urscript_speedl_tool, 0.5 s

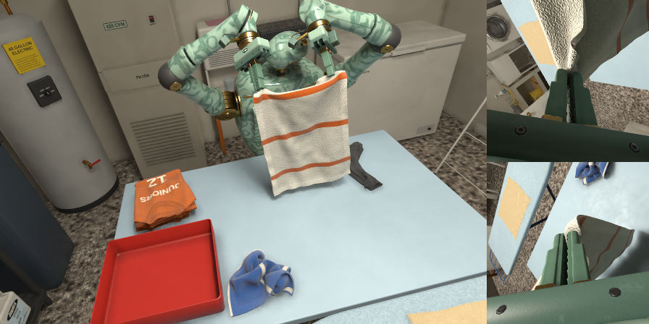R 2 350 828, 13 70 -70, -73 54 42, 3. L 216 352 867, 13 70 -70, 47 58 66, 5. Base. Camera 1584, -7 60 80, 99 12 0

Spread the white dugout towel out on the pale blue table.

speedl(in_tool([0.000, 0.000, 0.000, 0.00, 0.00, 0.00]), a=5) # right
rq_move(252) # right
speedl(in_tool([0.000, 0.000, 0.000, 0.00, 0.00, 0.00]), a=5) # left
rq_move(255) # left
set_base([0.000, 0.000, 0.000])
